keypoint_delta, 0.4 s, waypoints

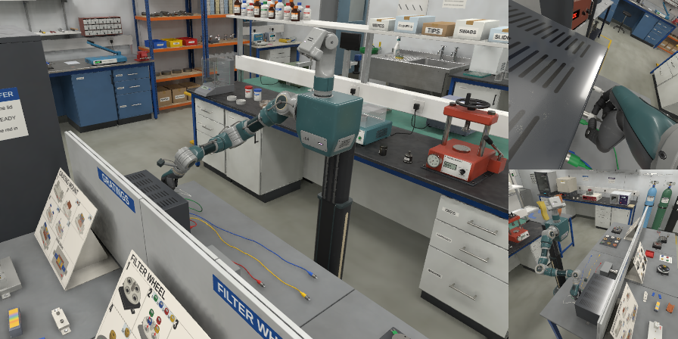R -376 841 1513, -15 96 -24, -60 10 79, 0, tips 18 35 106, 19 56 108, 6 46 62, -10 44 56, -22 42 51. Base. Camera 946, 0 42 91, 100 -1 0

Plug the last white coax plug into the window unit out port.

R496500493493500504500499498t502518489i504482487m500499500r500500500l500500500 B500500500
